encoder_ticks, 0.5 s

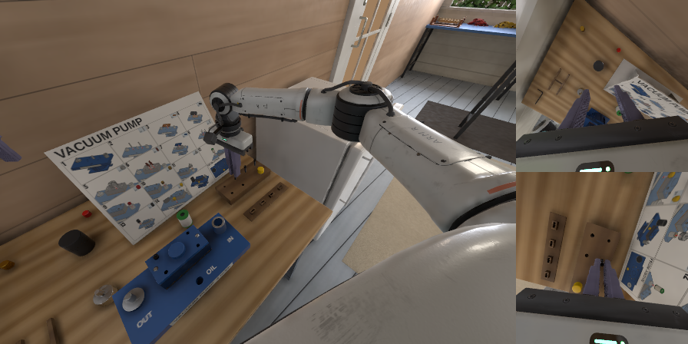R joints 86 20 -95 61 -90 83 -80, 586 -152 845, 0 0 -100, 86 51 0, 9. L joints 116 38 -99 69 -73 103 -83, 540 282 1087, 0 0 -100, 91 -41 0, 54. Torso joints 340. Base. Camera 143 -34 1310, 63 -29 -72, -42 -91 0
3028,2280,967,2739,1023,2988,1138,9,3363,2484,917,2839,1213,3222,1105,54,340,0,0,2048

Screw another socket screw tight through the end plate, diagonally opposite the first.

3054,2286,977,2754,1034,3016,1145,0,3364,2484,917,2839,1213,3222,1105,54,340,0,0,2048
